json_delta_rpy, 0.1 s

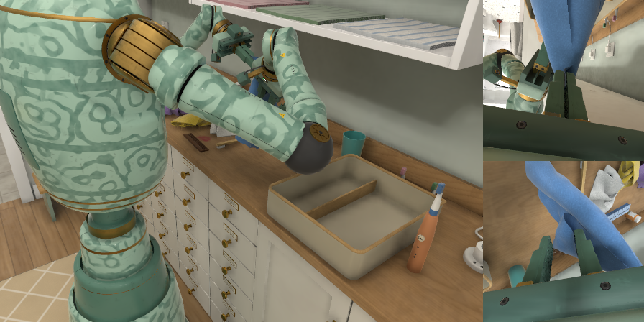R 427 -111 245, 27 51 -81, -16 86 49, 29. L 435 -36 330, 10 -90 -42, 99 5 13, 2. Base. Camera -200 -851 600, 52 70 -49, 81 -58 3

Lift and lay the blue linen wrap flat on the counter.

{"right": {"position": {"x": -0.7, "y": 1.8, "z": 0.5}, "grip": 0.20}}
